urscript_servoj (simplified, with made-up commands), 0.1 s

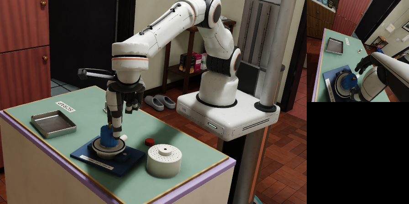R joints -21 44 59 -73 136 92, 645 125 112, 1 0 -100, -54 -84 0, 65, tips 18 22 177, 34 108 178, 9 108 178, -14 57 93, -30 56 85. Torso joints 460. Base. Camera 1233 980 671, -59 -69 -42, -78 62 8
servoj([-0.3736, 0.7681, 1.0284, -1.2756, 2.3746, 1.6105])
rq_move(134)
set_thumb([0.018, 0.022, 0.177])
set_index([0.034, 0.108, 0.178])
set_middle([0.009, 0.108, 0.178])
set_ring([-0.014, 0.057, 0.093])
set_little([-0.030, 0.056, 0.085])
set_torso([0.460])
set_base([0.000, 0.000, 0.0000])

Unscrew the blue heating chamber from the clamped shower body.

servoj([-0.3583, 0.8615, 0.8854, -1.3601, 2.5484, 1.5431])
rq_move(139)
set_thumb([0.021, 0.025, 0.177])
set_index([0.034, 0.107, 0.178])
set_little([-0.030, 0.056, 0.084])
set_base([0.000, 0.000, -0.0003])
